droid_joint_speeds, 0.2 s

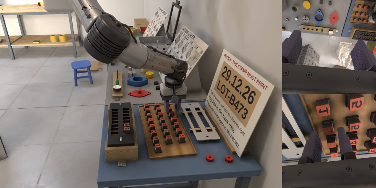R joints 42 56 -80 95 60 -64 129, 425 -347 52, 0 0 -100, -100 -9 0, 33. L joints 97 8 -82 97 98 -98 90, 444 -63 483, 0 0 -100, 0 -100 0, 94. Torso joints 417. Base. Camera 274 -1141 546, 3 88 -48, 100 -3 0

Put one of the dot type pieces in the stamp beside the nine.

[-0.08, -0.09, -0.01, -0.17, -0.05, 0.11, -0.04, 0.65, 0.00, 0.00, 0.00, 0.00, 0.00, 0.00, 0.00, 0.00, 0.000, 0.000, 0.000, 0.00]
